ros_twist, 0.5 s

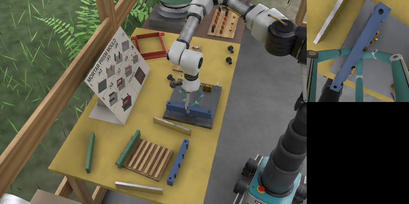R 179 -488 73, -1 0 -100, -97 -25 1, 15, tips 0 -22 199, 5 8 197, -6 8 196. Base. Camera 1030 -74 1166, -54 -39 -74, -55 84 -4

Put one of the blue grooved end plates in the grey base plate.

twist: {linear: {x: 0.000, y: 0.001, z: -0.009}, angular: {x: 0.00, y: 0.00, z: 0.00}}
gripper: {position: 0.022}
thumb: {thumb_x: 0.000, thumb_y: 0.000, thumb_z: 0.000}
index: {index_x: 0.000, index_y: 0.000, index_z: 0.000}
middle: {middle_x: 0.000, middle_y: 0.000, middle_z: 0.000}
cmd_vel: {linear: {x: 0.000, y: 0.000}, angular: {z: 0.000}}
